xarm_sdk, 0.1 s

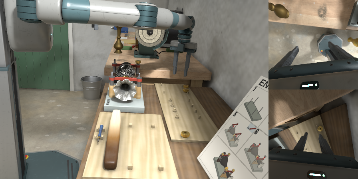R 777 -123 895, -1 0 -100, 70 -71 0, 49. L 380 332 1078, 0 0 -100, 0 -100 0, 128. Base. Camera 180 -1302 1237, 27 91 -33, 96 -26 5
right.set_servo_cartesian([777.3, -123.4, 895.2, -179.7, 0.2, 44.8])
right.set_gripper_position(323)
left.set_servo_cartesian([380.2, 331.7, 1077.9, 180.0, 0.1, 0.0])
left.set_gripper_position(850)
base.move(0.0, 0.0, 0.0)

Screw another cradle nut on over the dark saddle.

right.set_servo_cartesian([794.9, -126.7, 885.1, -180.1, -0.1, 56.8])
